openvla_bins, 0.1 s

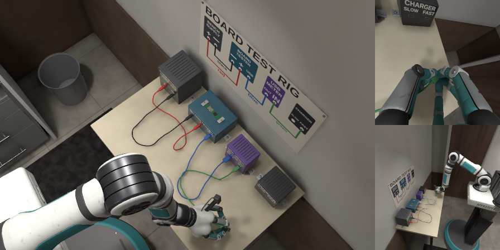R 116 332 1260, 72 33 61, -30 94 -15, 13, tips 0 -13 145, 10 -4 144, 6 10 144, -8 18 146, -19 -10 145. Base. Camera 1369, -1 -39 -92

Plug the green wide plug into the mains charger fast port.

144 126 122 128 121 111 0 128 127 128 129 128 129 129 129 128 128 129 128 127 128 129 128 128 128
